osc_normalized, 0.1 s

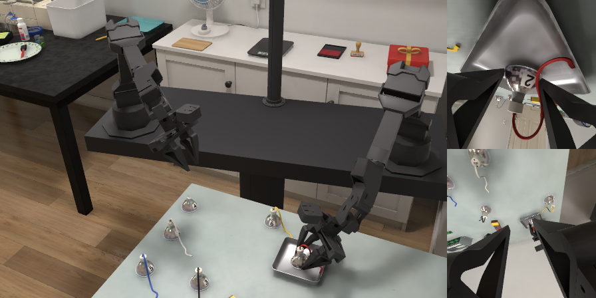R 476 -88 211, 18 53 -83, -94 33 0, 33. L 549 212 20, 28 -59 -76, 90 43 0, 48. Camera 1384 277 914, -79 -24 -56, -27 96 -3

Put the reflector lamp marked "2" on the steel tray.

[0.000, 0.000, 0.002, 0.000, 0.000, 0.000, 0.00, 0.004, -0.002, 0.000, -0.003, -0.002, 0.000, -0.16]
